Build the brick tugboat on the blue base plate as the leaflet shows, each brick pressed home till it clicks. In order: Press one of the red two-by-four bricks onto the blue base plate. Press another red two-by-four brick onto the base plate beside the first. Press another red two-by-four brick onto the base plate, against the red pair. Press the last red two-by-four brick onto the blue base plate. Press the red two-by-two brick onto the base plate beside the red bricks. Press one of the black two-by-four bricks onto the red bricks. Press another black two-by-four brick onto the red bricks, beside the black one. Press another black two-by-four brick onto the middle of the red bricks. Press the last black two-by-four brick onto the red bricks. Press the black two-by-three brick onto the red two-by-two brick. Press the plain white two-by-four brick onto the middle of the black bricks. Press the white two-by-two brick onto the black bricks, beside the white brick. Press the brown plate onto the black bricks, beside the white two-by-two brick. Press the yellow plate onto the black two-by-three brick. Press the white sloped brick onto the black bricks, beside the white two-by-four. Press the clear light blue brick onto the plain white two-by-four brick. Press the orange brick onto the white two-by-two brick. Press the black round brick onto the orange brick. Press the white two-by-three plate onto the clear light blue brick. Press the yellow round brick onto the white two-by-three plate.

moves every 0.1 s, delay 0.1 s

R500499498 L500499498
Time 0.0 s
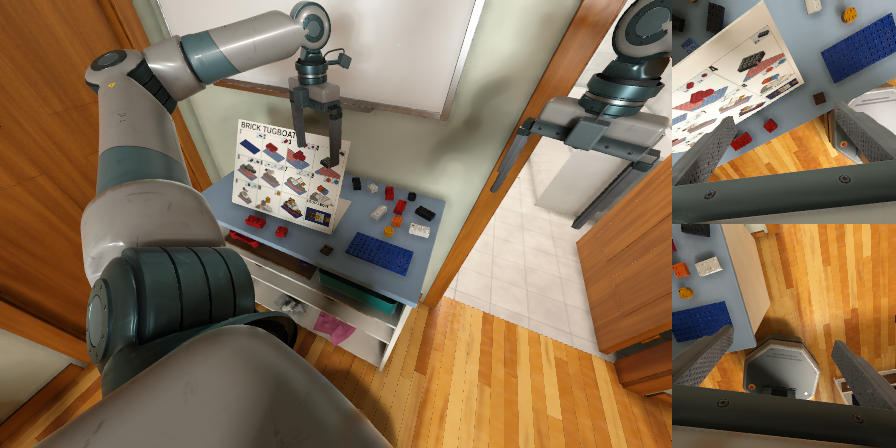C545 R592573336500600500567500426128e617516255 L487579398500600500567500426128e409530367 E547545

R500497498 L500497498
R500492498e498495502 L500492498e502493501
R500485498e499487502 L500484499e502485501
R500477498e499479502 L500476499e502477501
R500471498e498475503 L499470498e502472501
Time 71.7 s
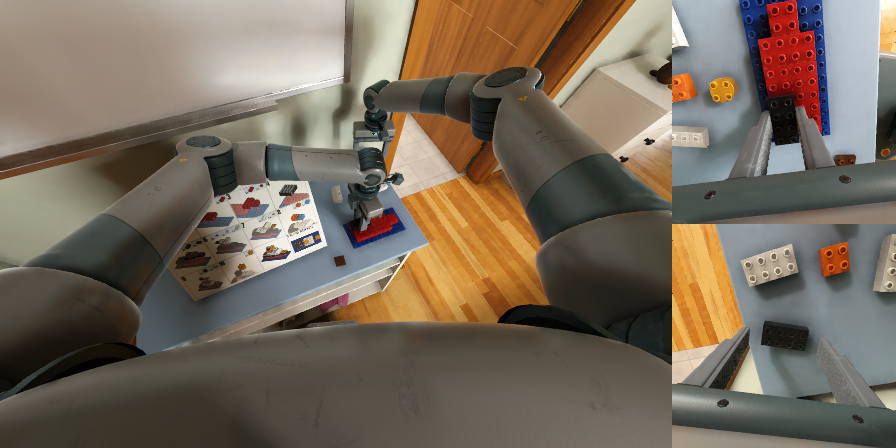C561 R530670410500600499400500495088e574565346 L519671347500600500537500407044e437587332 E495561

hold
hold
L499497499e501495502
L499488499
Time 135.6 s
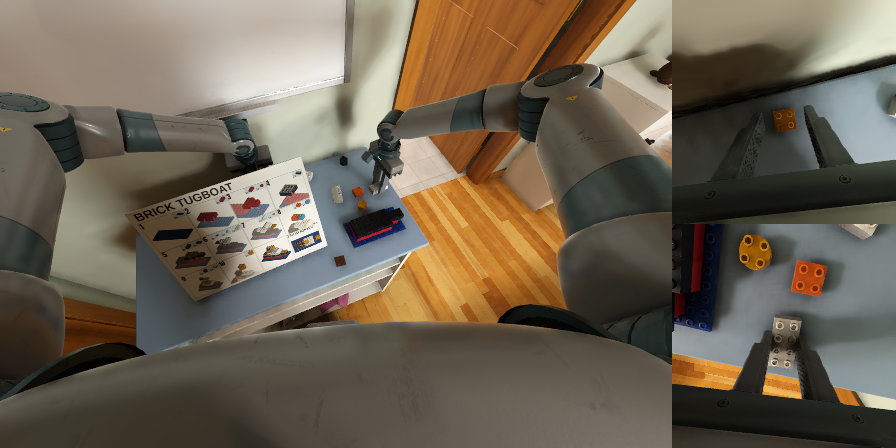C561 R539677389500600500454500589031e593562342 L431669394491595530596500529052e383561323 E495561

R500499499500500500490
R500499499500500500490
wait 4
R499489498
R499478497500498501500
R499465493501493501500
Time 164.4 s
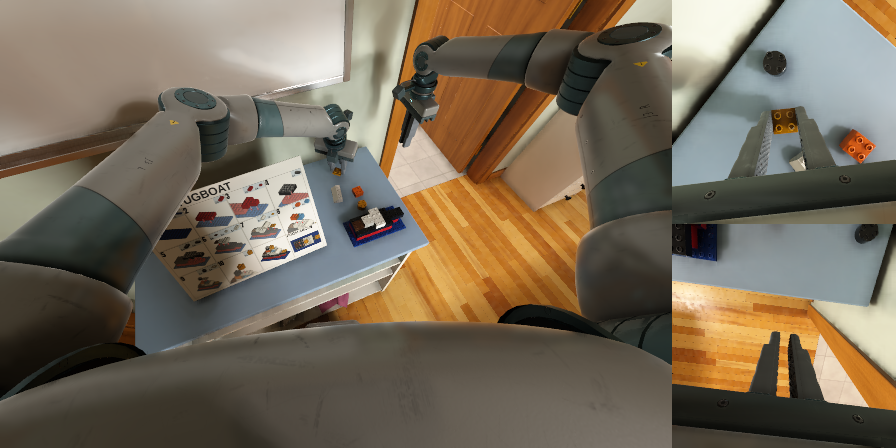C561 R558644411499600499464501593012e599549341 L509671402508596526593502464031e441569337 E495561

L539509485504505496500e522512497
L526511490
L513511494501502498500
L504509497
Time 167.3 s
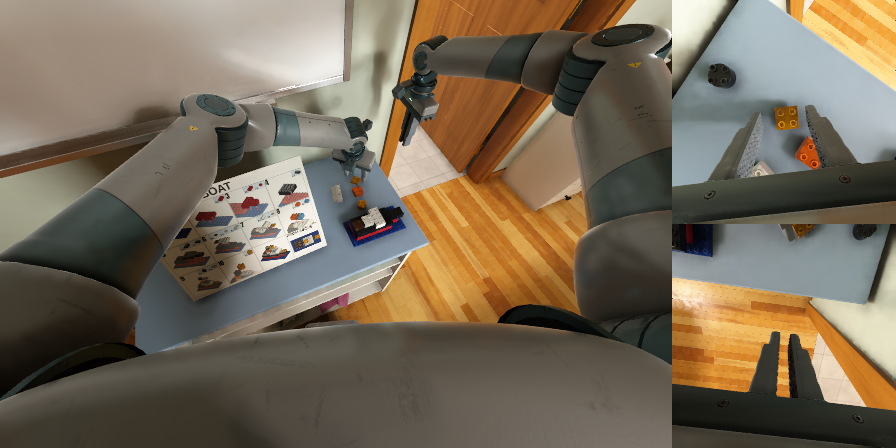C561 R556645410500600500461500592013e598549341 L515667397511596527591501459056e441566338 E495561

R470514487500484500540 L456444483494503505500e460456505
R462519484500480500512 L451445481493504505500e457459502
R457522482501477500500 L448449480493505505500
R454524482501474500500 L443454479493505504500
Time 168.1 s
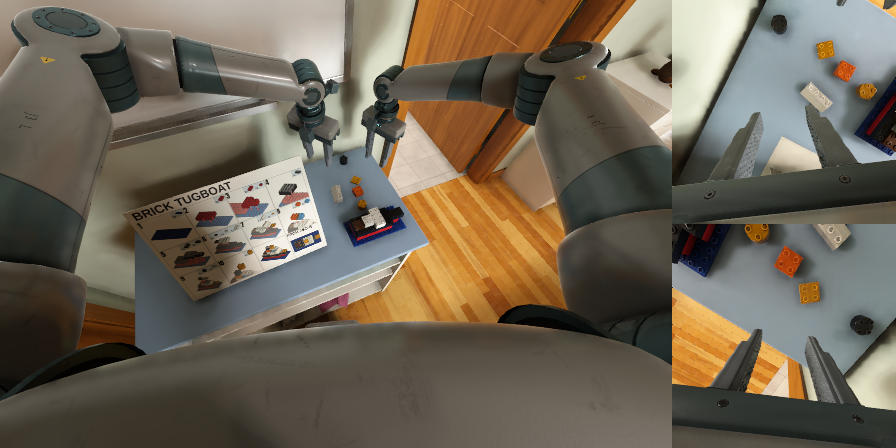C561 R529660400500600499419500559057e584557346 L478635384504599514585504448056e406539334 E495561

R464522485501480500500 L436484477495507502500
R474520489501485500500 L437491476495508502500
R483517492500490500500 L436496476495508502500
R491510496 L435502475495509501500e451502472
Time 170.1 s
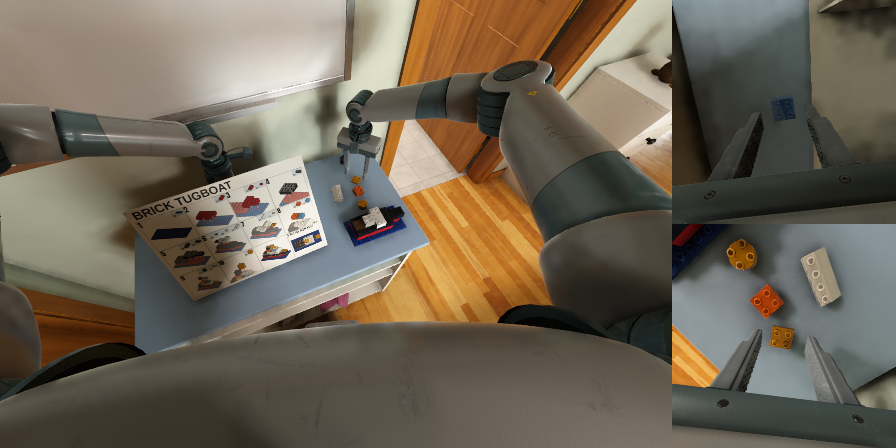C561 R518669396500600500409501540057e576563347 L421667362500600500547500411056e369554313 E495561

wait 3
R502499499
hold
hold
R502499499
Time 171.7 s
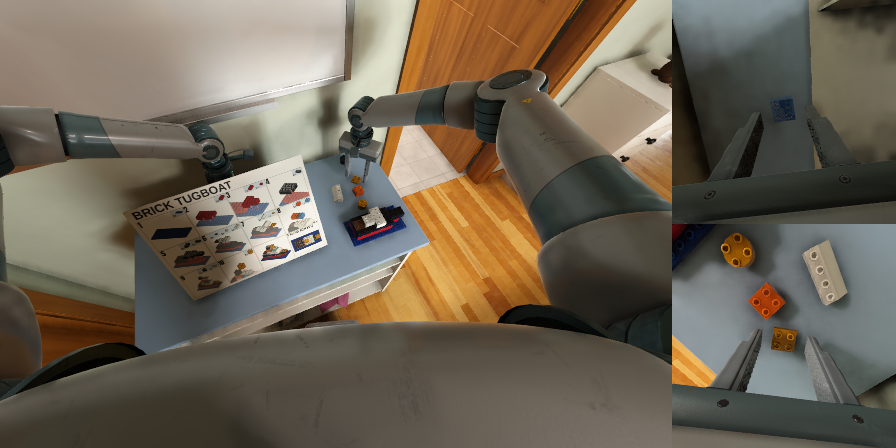C561 R519674397500600500410500543057e576567346 L421667362500600500547500412056e368554313 E495561

R500508499500500500500
hold
hold
hold
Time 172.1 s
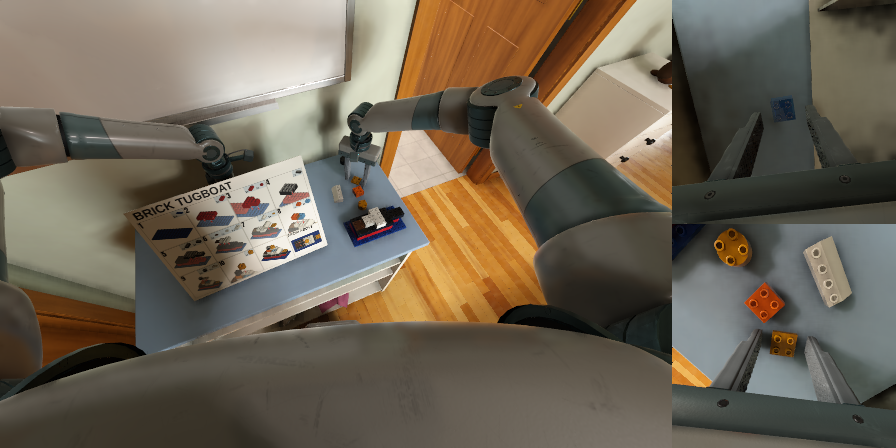C561 R518677397500600500410500543057e574569346 L421668362500600500547500412056e369554313 E495561

R501499498500500500460
R501499499500500500460
R501499499500500500460
R501499499500500500490
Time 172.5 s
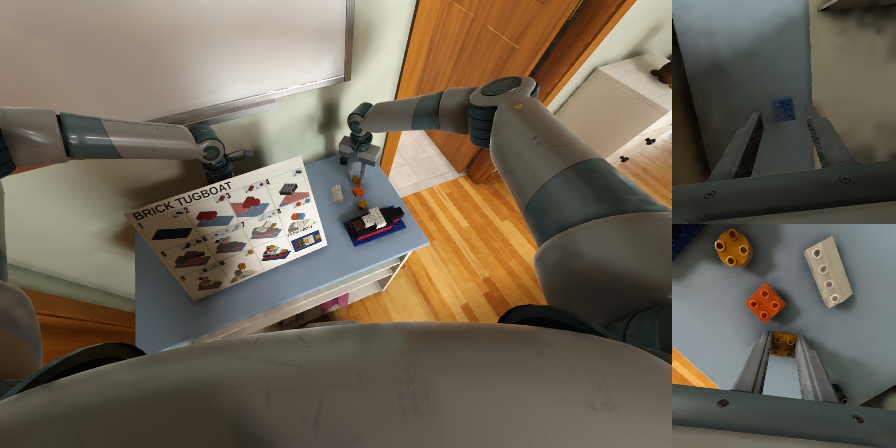C561 R518677396500600500410500543031e574569346 L421668362500600500547500412056e369554313 E495561

R500499498500500500490
R500499499500500500490
hold
R501499499
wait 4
R501488498500501500500
R502477497500502500500
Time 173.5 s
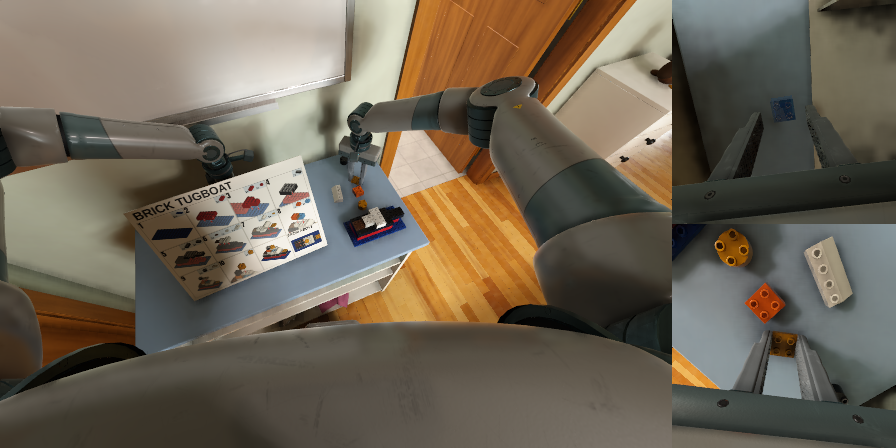C561 R518677396500600500410500543031e575568346 L421668362500600500547500412056e369554313 E495561

R508464490501506500500
R516459479500510500500
R526464466500517500500e543469494
R534474456499522500500e548475490
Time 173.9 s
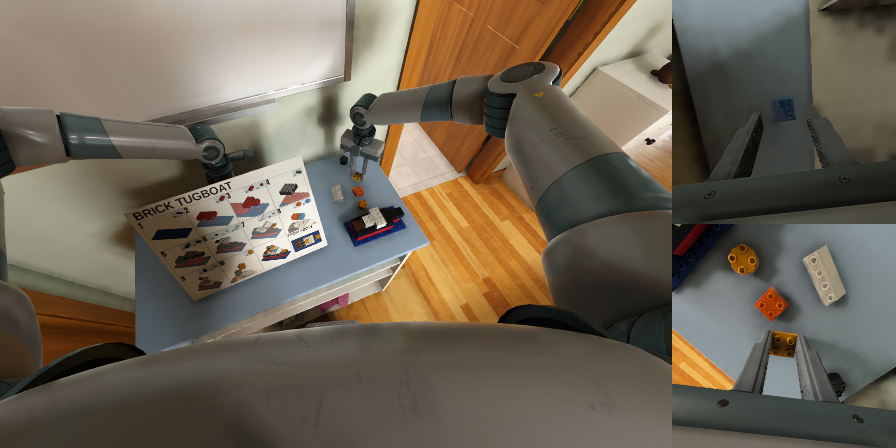C561 R522666392500600501413500550031e585559345 L421668362500600500547500412056e369554313 E495561

R539485450499525500500e550481486
R541492448499527500500e549488483
R541496447499527500500e549490480
R540497448499527500500
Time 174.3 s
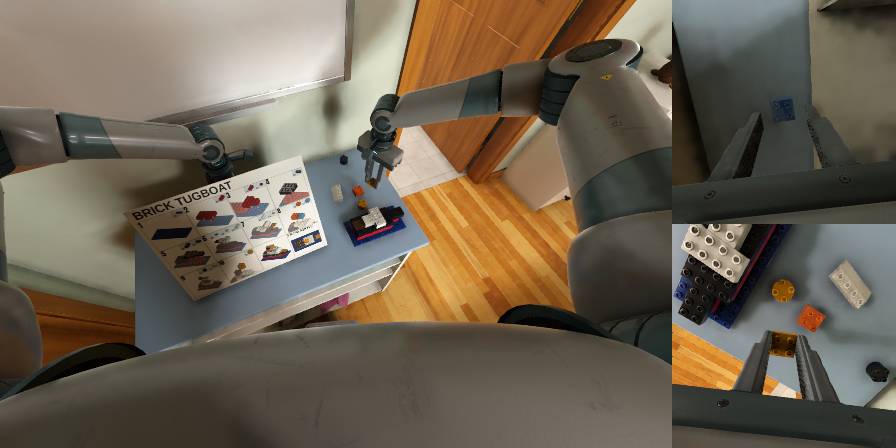C561 R534661376500600501432499573031e603552340 L421668362500600500547500412056e369554313 E495561

R537499451499525500500
R532500457499523500500
R525505466499518500500
R518508476499512500500
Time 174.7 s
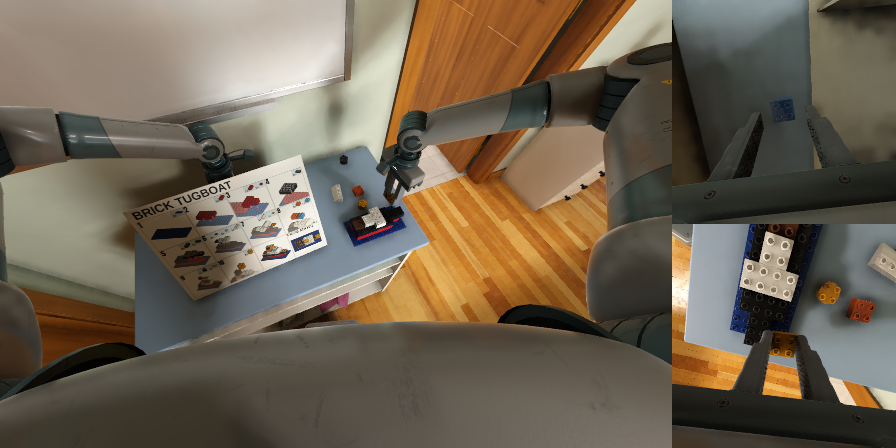C561 R546660360500600501456499590031e617552332 L421667363500600500547500412056e368554313 E495561

R510506486499507500500
hold
hold
hold
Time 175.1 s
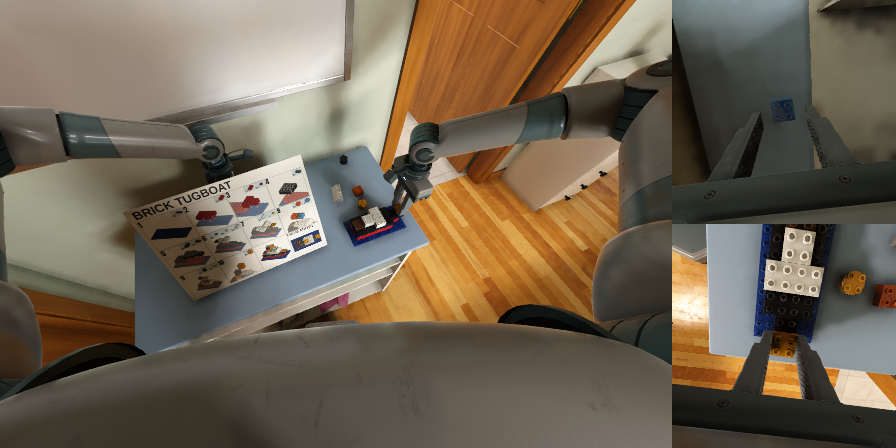C561 R550662356500600500464500593031e620553330 L421667363500600500547500412056e368554313 E495561

hold
hold
hold
R499500499
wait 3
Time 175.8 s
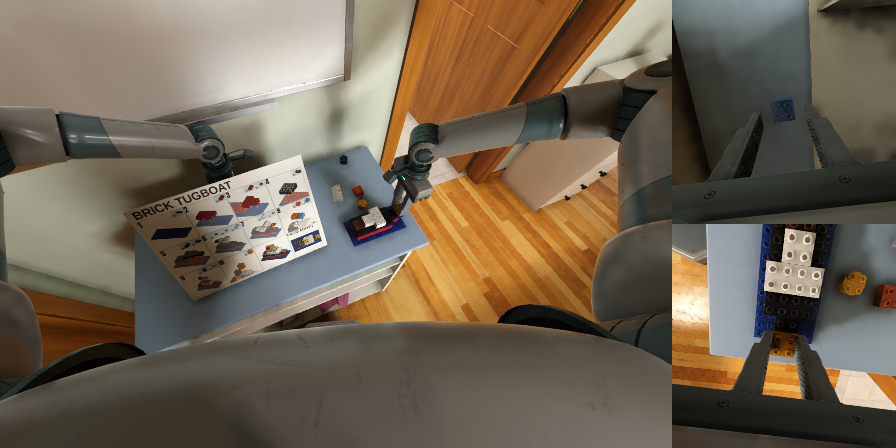C561 R550662356500600500464500593031e619553330 L421667363500600500547500412056e368554313 E495561

R500501499500499500500
R500503499
R500505499
R500505500
R500504500
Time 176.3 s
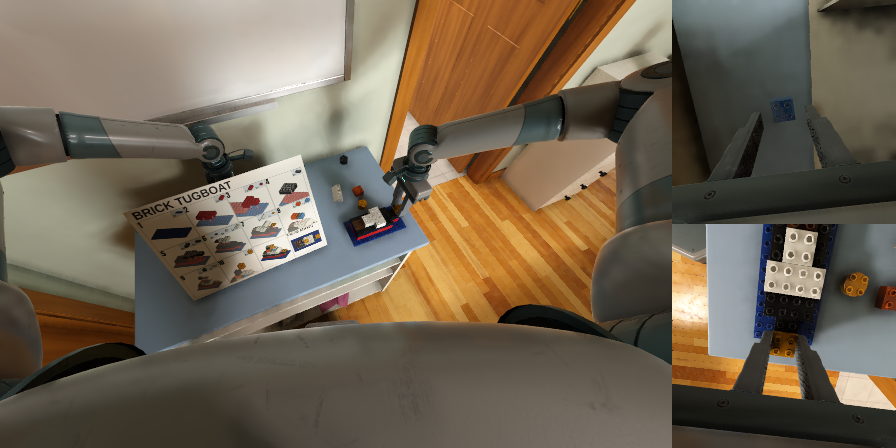C561 R550664356500600500463500593031e619554330 L421667363500600500547500412056e368554313 E495561

R500504500
R500506499
R500508498
R499511498
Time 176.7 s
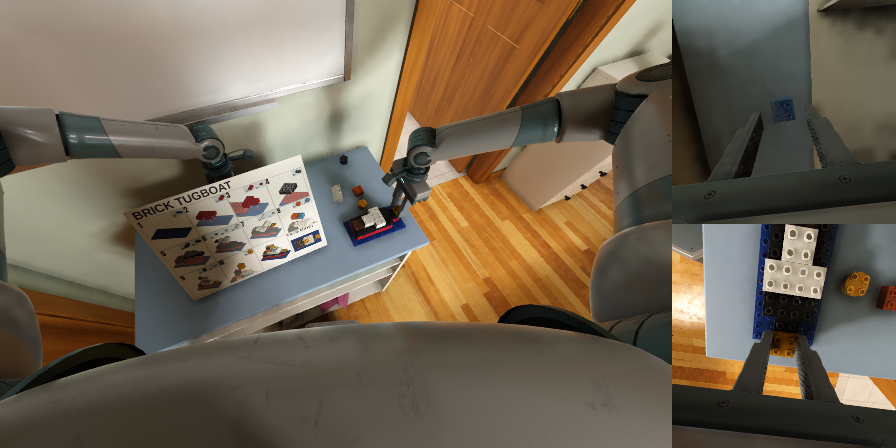C561 R550666356500600500463500593031e619555331 L421667363500600500547500412056e368554314 E495561

R498514497
R498513497
hold
hold
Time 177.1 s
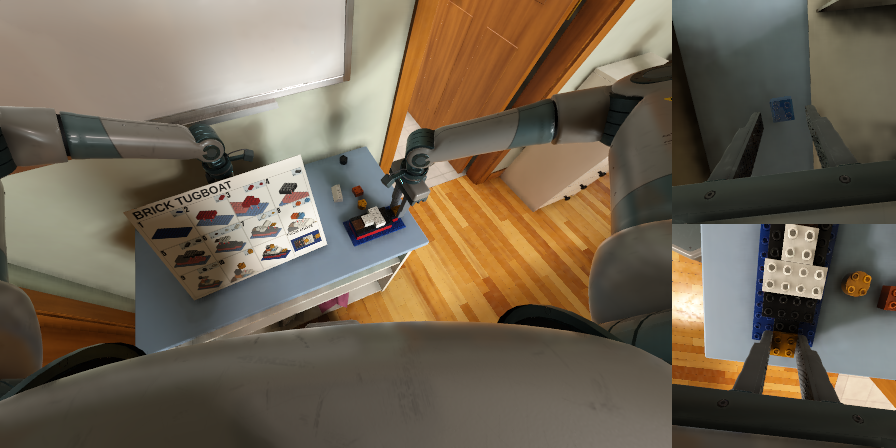C561 R549666357501600500463500593031e618556332 L421667363500600500547500412056e369554315 E495561

R499506498e498502501
R500501499e499497501
R500500499e500499500
R500499499500499501514
hold
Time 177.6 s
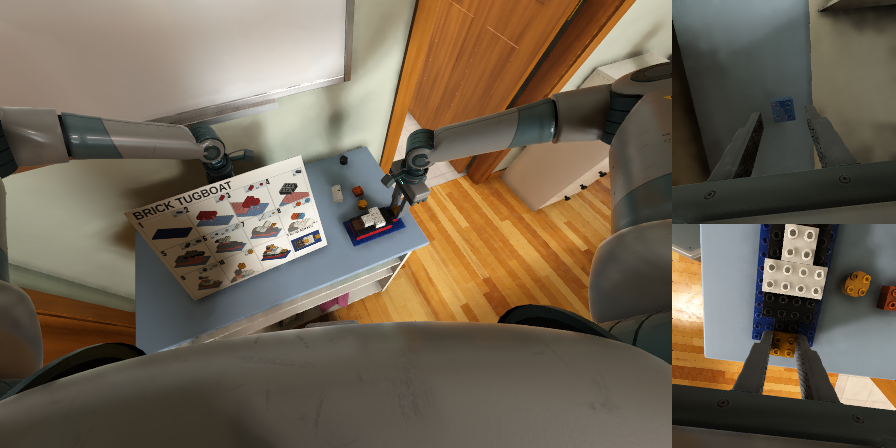C561 R549666356500600500464500593031e618555331 L421668363500600500547500412056e369554314 E495561

hold
hold
R500498498
R500490499
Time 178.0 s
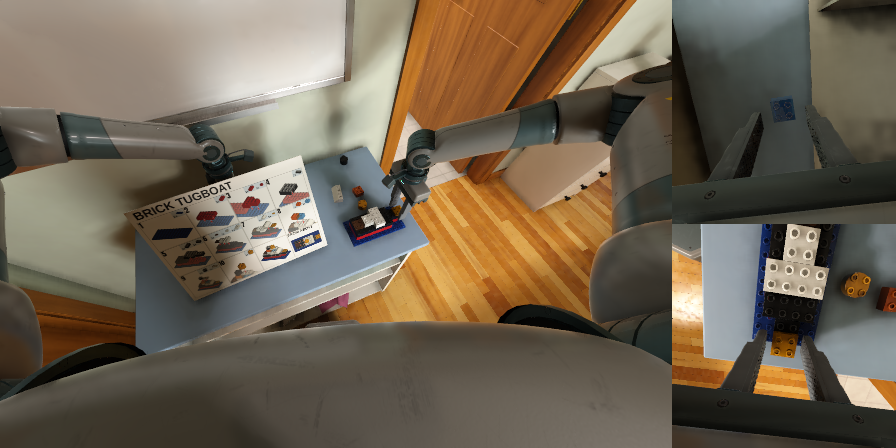C561 R549666356500600500463500593045e618555331 L421668363500600500547500412056e368554314 E495561

R498479500500501500540
R491465504500501500540
R481459508500502500529e488477509 Le502501502
R464467516500504500500e469482520
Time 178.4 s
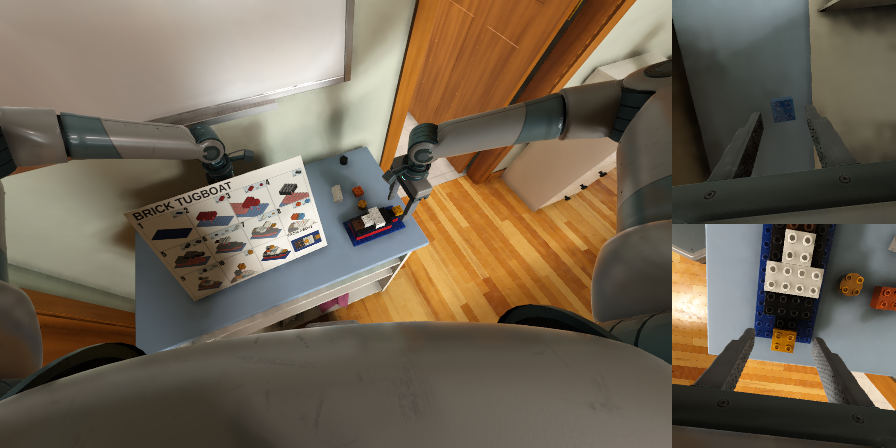C561 R547657357500600500464500593088e618550331 L421668363500600500547500412056e368554314 E495561

R448482525500506500500
R438500531500507500500
R434514532500508500500
R434522531500508500500
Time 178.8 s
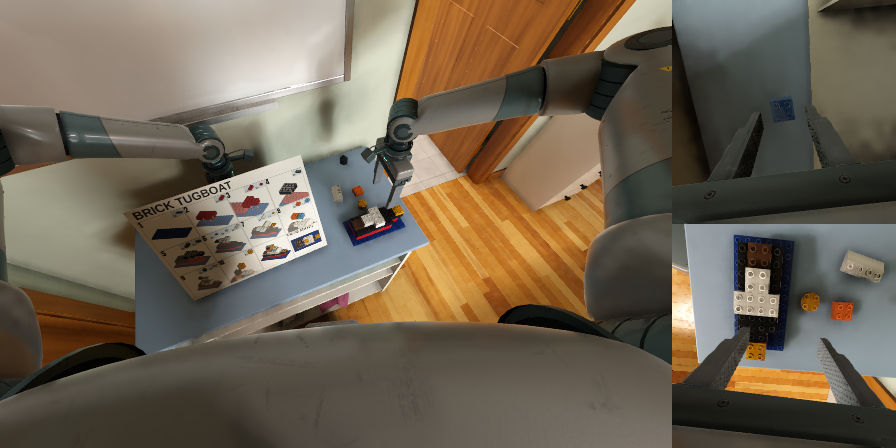C561 R528654367500600500471500596088e601550341 L421668363500600500547500412056e369554314 E495561

R436525530500508500500e430524521
R442524528501507500500
R450523525501506500500
R462522518
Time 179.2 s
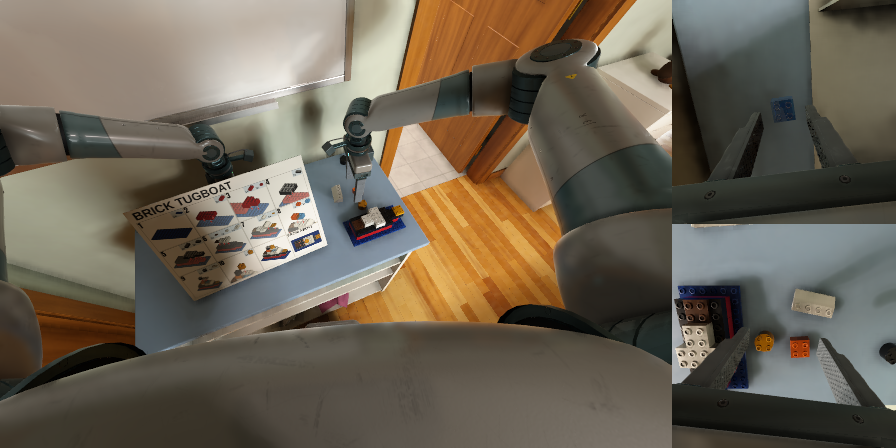C561 R507663377501600499480501598088e578558347 L421668362500600500547500412056e369554313 E495561

R475519512501503501500
R488512506
R496505503
hold
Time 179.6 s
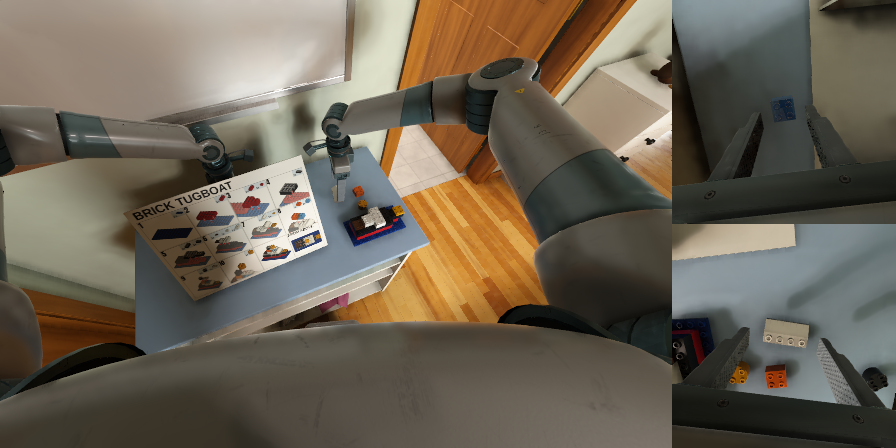C561 R501668380500600499482501598088e570563348 L421668362500600500547500412056e369554313 E495561

R501499499501500500500
R501499499
hold
hold
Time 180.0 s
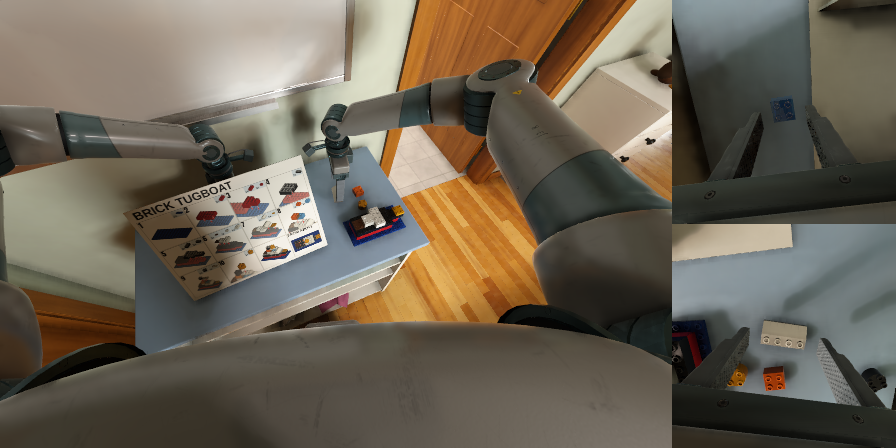C561 R500668381500600500483500598088e570563348 L421668362500600500547500412056e369554313 E495561

hold
hold
R502499499
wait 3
R501506499
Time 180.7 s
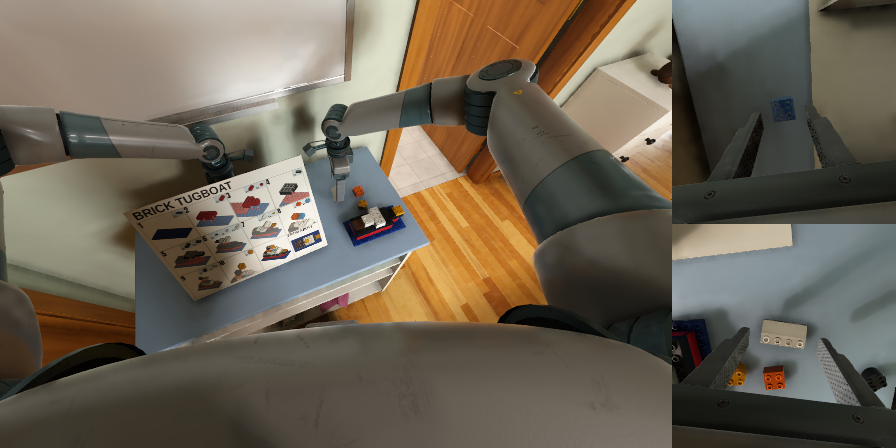C561 R501668381500600500483500598088e570563348 L421668362500600500547500412056e369554313 E495561

R501512499
R501518498
R501518499
R500515499
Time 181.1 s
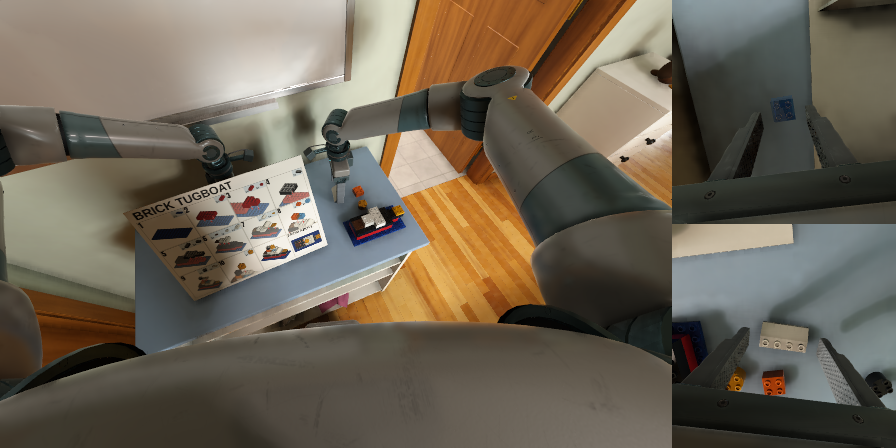C561 R501673381500600500483500598088e569566347 L421668362500600500547500412056e369554313 E495561

R500511499
hold
R501502499
hold
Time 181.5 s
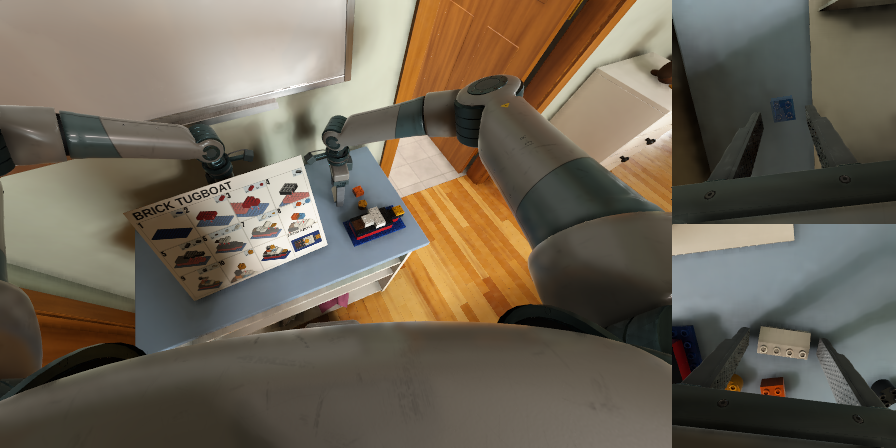C561 R501676381500600500482500598088e568569347 L421668362500600500547500412056e369554313 E495561

R501499499500500500460
R501499499500500500460
R501499499500500500460
R501499499500500500490
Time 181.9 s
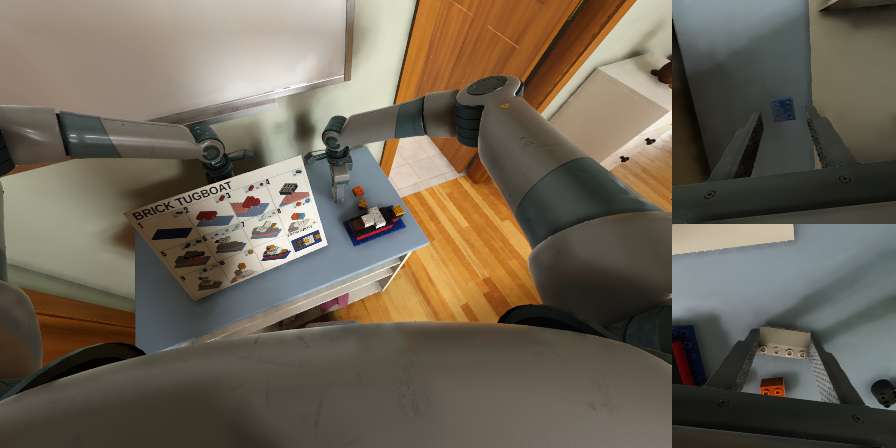C561 R501676381500600500483500598063e568569347 L421668362500600500547500412056e369554313 E495561

R501499499500500500490
R501499499500500500490
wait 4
R501491498500502501500e501493501
R503482497500504501500
R507477495500512501500
R511478492500520500500
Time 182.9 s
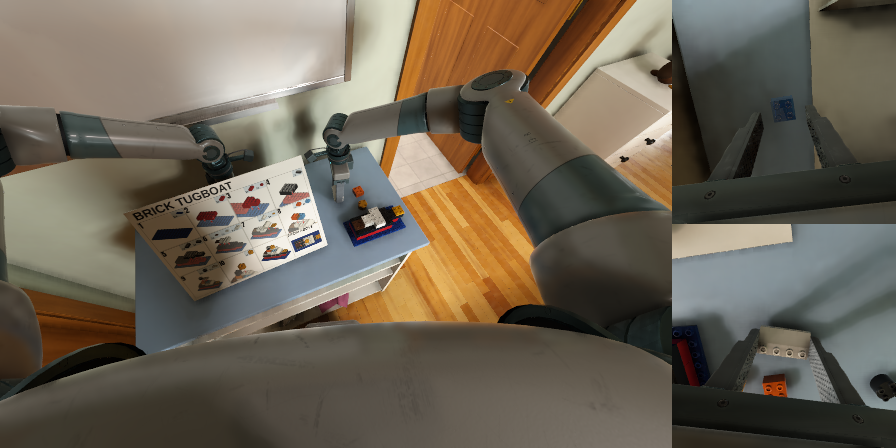C561 R501672380499600500488500599063e571565347 L421668362500600500547500412056e369554313 E495561

R515481489500529500500
R517483488500535500500
R519485487500538500500e521490498
R519487486499539500500e519490498
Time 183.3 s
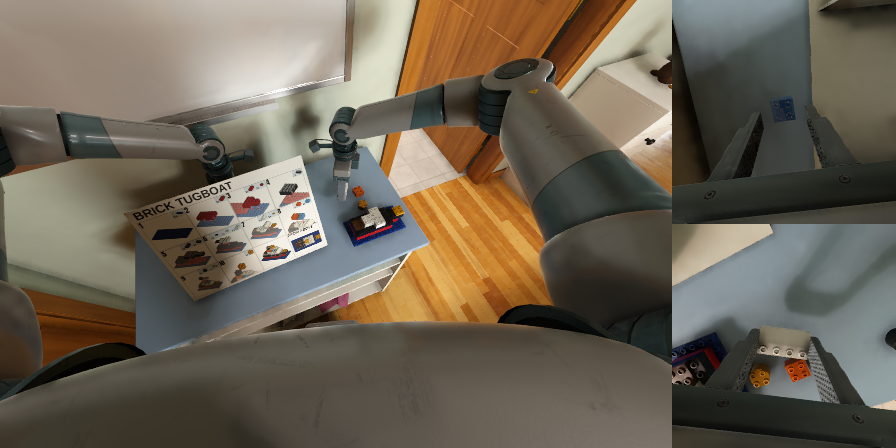C561 R507666376500600501531499595063e578561347 L421668362500600500547500412056e369554314 E495561

R519488485499539500500e520491497
R519488485499539500500
R520488485499539500500
R519487486499539500500
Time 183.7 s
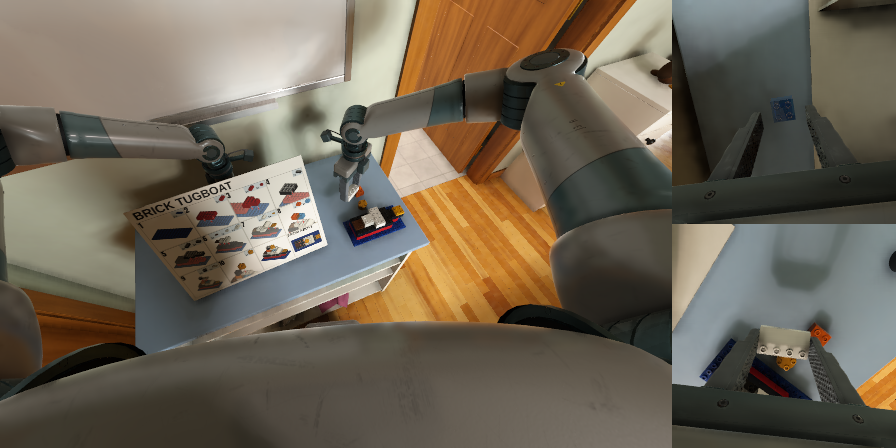C561 R514662371500600500571500570063e586558345 L421668362500600500547500412056e369554314 E495561

R519487486500539500500
R519488486500539500500
R519488486500539500500e520493494
R519488486499539500500
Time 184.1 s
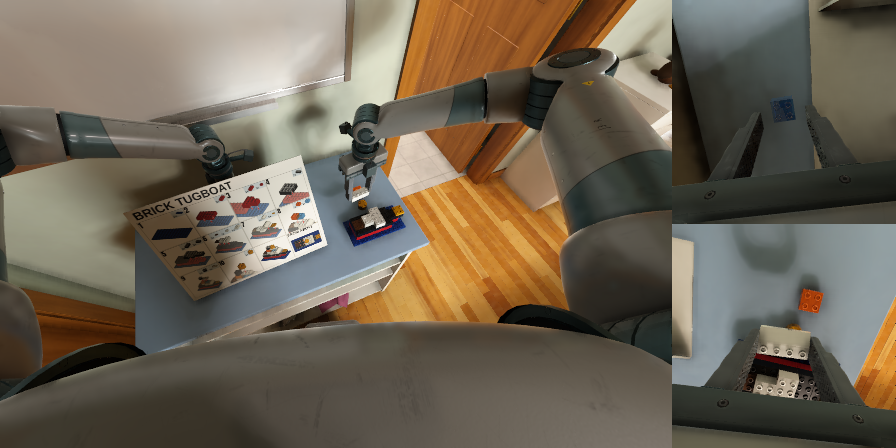C561 R519658367500600501593500536063e594556343 L421668362500600500547500412056e369554314 E495561

R519487486499539500500
R518488485499539500500
R519488486500539500500
R519488486500539500500
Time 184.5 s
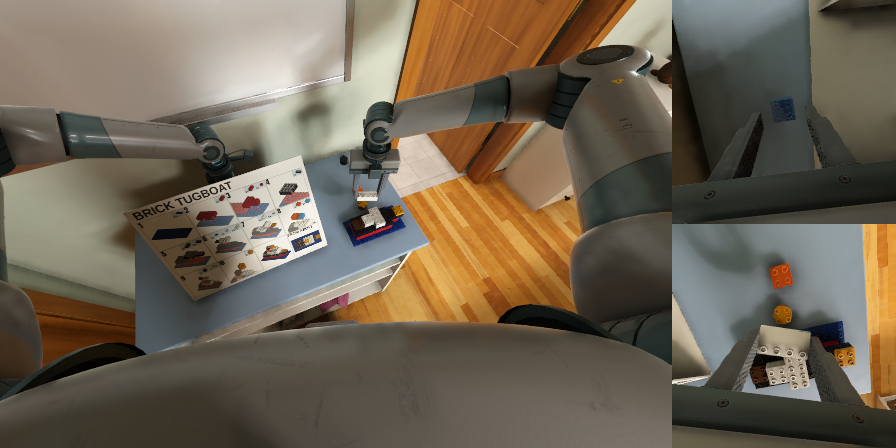C561 R526654363500600500599500490063e602554340 L421668362500600500547500412056e369554314 E495561

R519488486500539500500e520496491
R519488486499539500500e519495491
R519488485499539500500
R518488485499539500500
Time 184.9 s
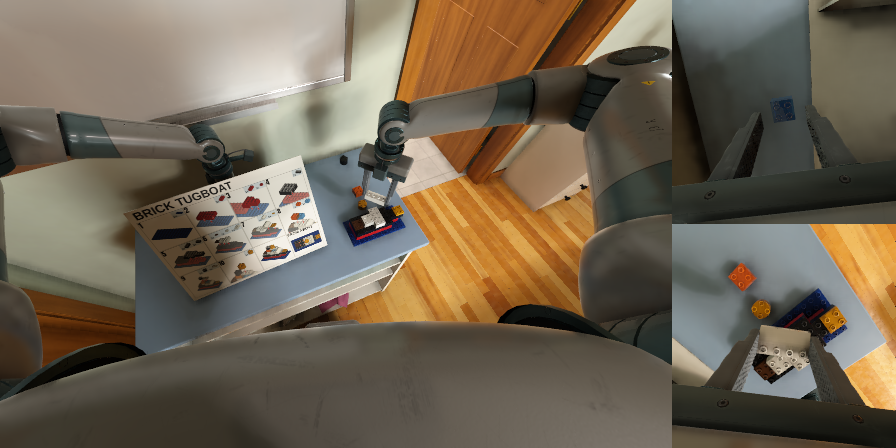C561 R532650358500600500584500446063e609553336 L421668363500600500547500412056e369554314 E495561

R518491486500539500500
R518497486500538500500
R516509488500534500500e514507491
R513520490500527500500
